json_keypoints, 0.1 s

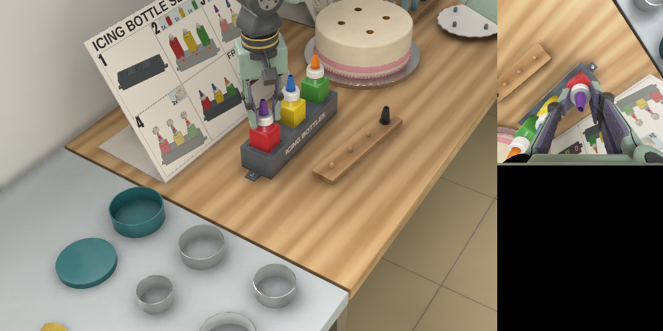R 739 284 127, 0 0 -100, 70 71 0, 32. Base. Camera 176 1087 869, 45 -60 -66, -82 -56 -5
{"arm": {"points": [739.0, 284.6, 246.7, 720.1, 265.6, 126.8, 757.0, 302.7, 126.6]}, "base": [0.0, 0.0, 0.000]}

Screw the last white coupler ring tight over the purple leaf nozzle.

{"arm": {"points": [739.1, 284.1, 246.9, 717.4, 278.7, 127.0, 759.7, 289.3, 126.8]}, "base": [-0.1, 0.1, 0.000]}
